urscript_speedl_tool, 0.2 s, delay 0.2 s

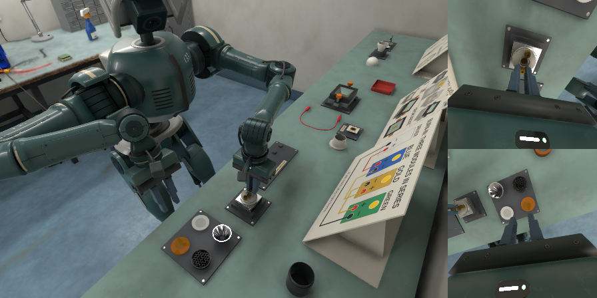R -149 513 394, 24 94 -24, -71 1 -70, 24. L 65 601 507, 0 100 0, -79 -1 61, 10. Base. Camera 671, -2 66 75, 100 3 0

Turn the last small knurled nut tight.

speedl(in_tool([0.000, 0.000, 0.000, 0.00, 0.00, 0.00]), a=5) # right
rq_move(199) # right
speedl(in_tool([0.000, 0.000, 0.000, -0.01, -0.02, 2.05]), a=5) # left
rq_move(239) # left
set_base([0.000, 0.000, 0.00])
